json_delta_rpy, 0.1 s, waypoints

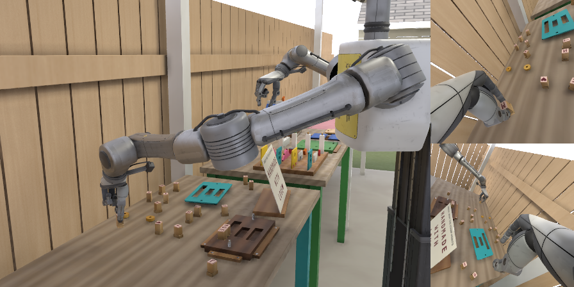R 298 -552 349, 18 10 -98, 85 48 21, 25, tips 14 22 134, 17 79 135, 7 47 80, -11 44 72. L 767 33 95, 0 0 -100, -45 90 0, 6, tips 16 -34 134, 17 -65 136, 7 -47 72, -11 -45 63. Base. Camera 448 1145 543, 3 -98 -21, -100 -3 -1

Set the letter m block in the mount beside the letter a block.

{"right": {"position": {"x": 0.4, "y": -0.1, "z": 0.0}, "thumb": {"thumb_x": 0.5, "thumb_y": 0.0, "thumb_z": 0.1}, "index": {"index_x": -0.1, "index_y": 0.2, "index_z": 0.0}, "middle": {"middle_x": -0.1, "middle_y": -0.2, "middle_z": -0.4}, "ring": {"ring_x": 0.0, "ring_y": 0.2, "ring_z": -0.3}}, "left": {"position": {"x": -28.4, "y": -9.4, "z": 7.2}, "rotation": {"roll": -0.1, "pitch": 0.2, "yaw": -11.8}, "grip": 0.00, "thumb": {"thumb_x": 0.8, "thumb_y": -11.8, "thumb_z": -2.9}, "index": {"index_x": 1.6, "index_y": 10.7, "index_z": -3.4}, "middle": {"middle_x": 0.0, "middle_y": 0.0, "middle_z": -2.0}, "ring": {"ring_x": 0.0, "ring_y": -0.5, "ring_z": -2.0}}, "base": {"forward": 0.1, "left": -0.1, "turn_left": 0.0}}
